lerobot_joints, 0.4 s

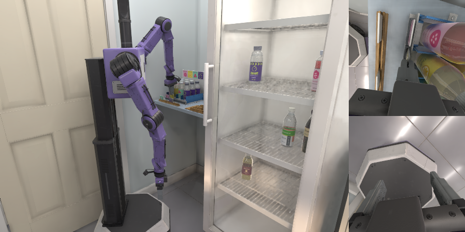R joints 28 -4 37 35 49 27 -93, 199 -90 468, 0 0 -100, 0 -100 0, 94. L joints 145 11 -43 130 64 -14 31, 297 510 970, 7 20 -98, 79 59 17, 2. Torso joints 840. Base. Camera 263 -1273 1341, 3 95 -30, 100 -4 -2
{"right_j1.pos": 27.9, "right_j2.pos": -3.8, "right_j3.pos": 37.3, "right_j4.pos": 34.8, "right_j5.pos": 48.8, "right_j6.pos": 27.4, "right_j7.pos": -92.9, "right_grip.pos": 100, "left_j1.pos": 144.9, "left_j2.pos": 10.9, "left_j3.pos": -43.3, "left_j4.pos": 130.3, "left_j5.pos": 64.3, "left_j6.pos": -13.8, "left_j7.pos": 31.1, "left_grip.pos": 2, "t1.pos": 840.1, "forward.pos": 0.0, "left.pos": 0.0, "turn_left.pos": 0.0}

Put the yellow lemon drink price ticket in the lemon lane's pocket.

{"right_j1.pos": 27.9, "right_j2.pos": -3.7, "right_j3.pos": 37.3, "right_j4.pos": 34.8, "right_j5.pos": 48.8, "right_j6.pos": 27.4, "right_j7.pos": -92.9, "right_grip.pos": 100, "left_j1.pos": 144.6, "left_j2.pos": 12.4, "left_j3.pos": -42.2, "left_j4.pos": 129.9, "left_j5.pos": 64.4, "left_j6.pos": -11.9, "left_j7.pos": 30.0, "left_grip.pos": 0, "t1.pos": 840.1, "forward.pos": 0.0, "left.pos": 0.0, "turn_left.pos": 0.0}
